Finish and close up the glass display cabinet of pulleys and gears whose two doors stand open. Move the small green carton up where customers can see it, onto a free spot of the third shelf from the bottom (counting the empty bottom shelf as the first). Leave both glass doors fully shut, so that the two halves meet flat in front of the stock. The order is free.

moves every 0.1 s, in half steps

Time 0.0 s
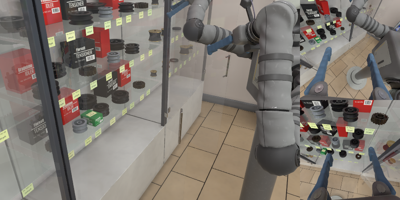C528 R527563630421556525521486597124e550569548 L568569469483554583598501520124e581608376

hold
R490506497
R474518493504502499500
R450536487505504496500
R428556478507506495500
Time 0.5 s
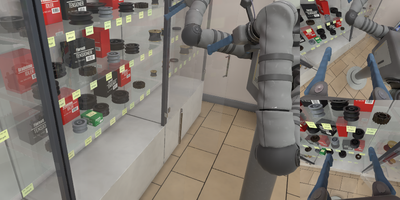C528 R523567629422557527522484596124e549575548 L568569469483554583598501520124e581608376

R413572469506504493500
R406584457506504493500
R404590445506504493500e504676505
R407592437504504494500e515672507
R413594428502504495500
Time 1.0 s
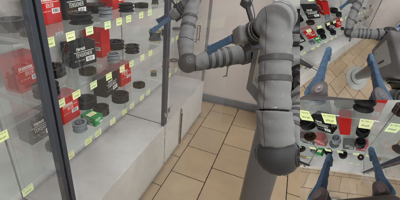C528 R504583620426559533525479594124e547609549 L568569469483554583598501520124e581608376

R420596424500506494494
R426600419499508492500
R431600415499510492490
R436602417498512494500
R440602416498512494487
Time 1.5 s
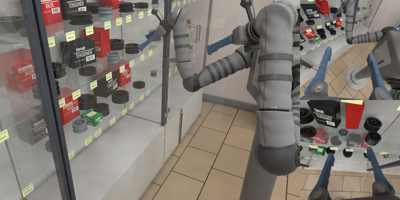C528 R490603604432563538531478592110e555636552 L568569469483554583598501520124e581608376

R442604415499512496500
R444604414499514498495
R446606416499514503500
R445606416500512506495
R445608418499510509500
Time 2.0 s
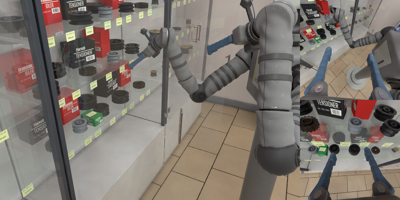C528 R478624587437563545540477589099e564651552 L568569469483554583598501520124e581608376

R444608421500506511496
R443610423498504511500
R443612423496500512495
R441612424495498515500
R442614426495494515500
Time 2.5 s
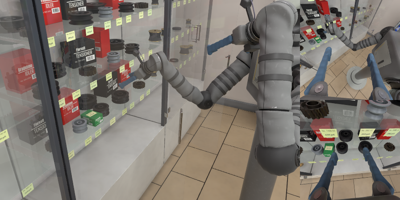C528 R468644573434559546544481588090e573661551 L568569469483554583598501520124e581608376

R442612426493492515500
R444612425491488516500
R443612423490486514500
R445612423489484515500e520518503
R445606424488484513500
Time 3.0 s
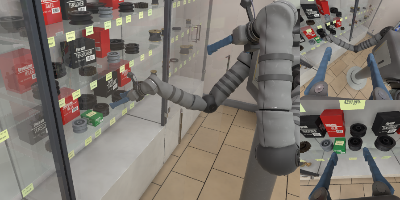C528 R455669556425554538539490592090e578666550 L568569469483554583598501520124e581608376

R449598427488482513500
R457582437487484511500
R467564448488486509500
R478540465491490505500
hold
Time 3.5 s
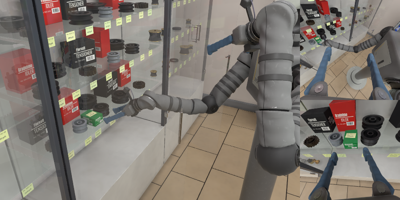C528 R448684546419552527531499595090e580666550 L568569469483554583598501520124e581608376

hold
R497500499
hold
hold
R485508506
R468516512
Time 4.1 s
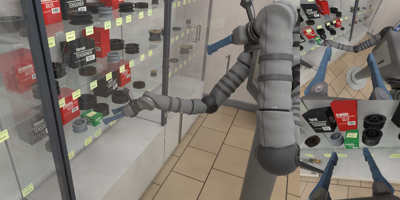C528 R446684545419552526530500595090e579666550 L569569469483554583598501520124e581608376

R450528519
R439532525
R435534527
R437532526
R443528524
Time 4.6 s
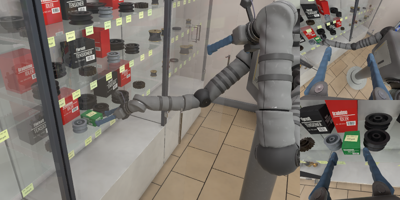C528 R435690550419552527531499595090e570658552 L568569469483554583598501520124e581608376

R451524523
R457520521
R462516519
R465514515
R472512515
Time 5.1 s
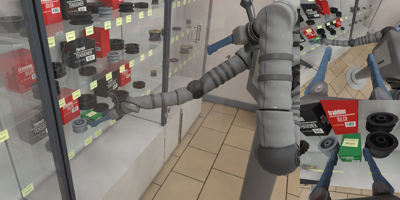C528 R426695555418552526531500595090e560646553 L568569469483554582598501520124e581608376

R480508510
hold
hold
R500500500500500500460
R500500500500500500460
R500500500500500500460
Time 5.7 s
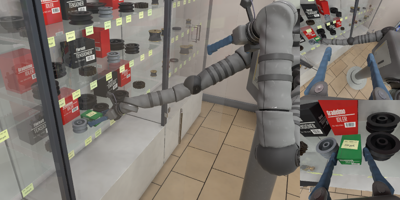C528 R424695555418552526530500595090e557640553 L568569469483554583598501520124e581608376

hold
R500500500500500500460
R500500500500500500460
R500500500500500500490
R500500500500500500490
R500500500500500500490
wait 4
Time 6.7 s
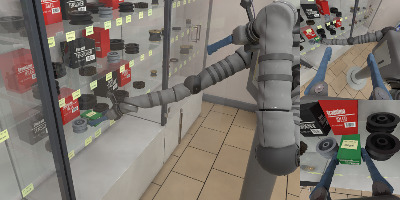C528 R424695556418552526530499595072e556640553 L568569469483554583598501520124e581608376

R509484495
R523470487
R551462472
R581466459501500502490e587612488
R608476446501500502490
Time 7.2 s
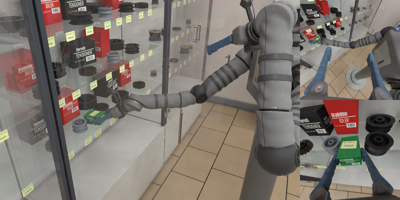C528 R432690551419552526530500595070e565652552 L568569469483554583598501520124e581608376

R622482438501500502490
R629486434
R630480437500502500500e601576483
R624460455e586562501
R615434475e568548510
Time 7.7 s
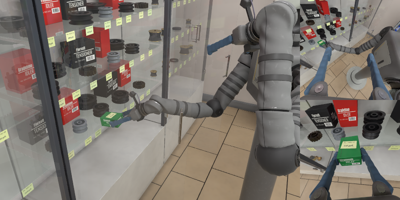C528 R458685539418552526530500595070e586671548 L568569469483554583598501520124e581608376

R589408504
R563388530500500500500
R540374549
R529368560
R526366563
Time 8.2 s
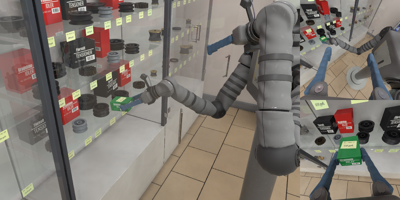C528 R469665545418552525530500596069e590674551 L568569469483554583598501520124e581608376

R525366565
R523364566e446468521
R523364566
R520364565
R517368566
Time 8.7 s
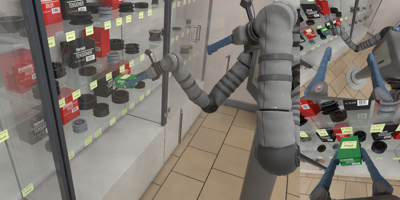C528 R475636559418552525530500596069e580668554 L568569469483554583598501520124e581608376

R504378567
R489392566500500500500
R475422557
R467452543
R473478525
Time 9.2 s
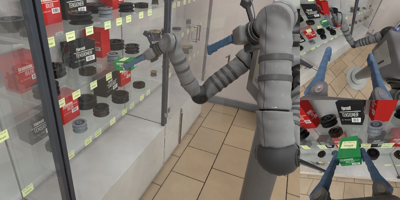C528 R471619570418552525529500596069e568657559 L568569469483554583598501520124e581608376

R483492513
hold
hold
hold
R482500509501502504500
R461502521502504506500
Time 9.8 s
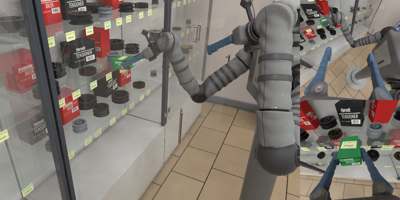C528 R470618571418552525530500595069e567656560 L568569469483554583598501520124e581608376

R433506536504508509500e490490512
R415506545505510513500
R402508552504510516500
R397508554505510518500
R400514553504510516500
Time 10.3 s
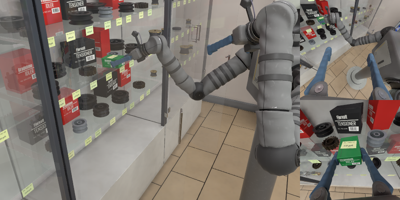C528 R453620580417545532536500593069e563652562 L568569469483554583598501520124e581608376

R410520549504510516500
R433526536
R459532522503504507520
R480524510
hold
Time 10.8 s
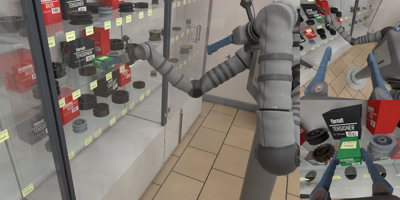C528 R440624587416539537540501592076e562650563 L568569469483554583598501520124e581608376

R498506501
hold
hold
hold
R518496491
R540494481
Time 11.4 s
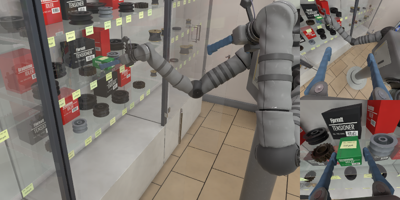C528 R441625587415538537540501592089e562651563 L568569469483554583598501520124e581608376

R572494464
R594502455499500498500
R601538455499500496500e561564479
R596574461499500492500
R589608470498502488500
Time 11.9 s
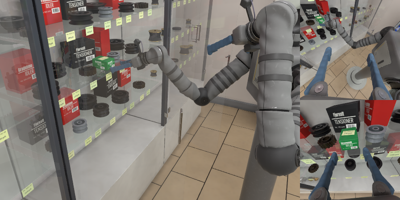C528 R455627580415539536540501592089e572661559 L569569469483554583598501520124e581608376

R584624479497502486492
R582630484496502484500
R579634489496500484484
R578634492496500484500
R579634493495500482493
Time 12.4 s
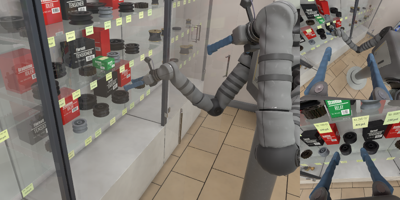C528 R474654575420548536540499592073e591675557 L568569469483554583598501520124e581608376

R580632495495500482500
R580632497497500482493
R583630498497500482500
R585628500497500482493
R587626499497500482500
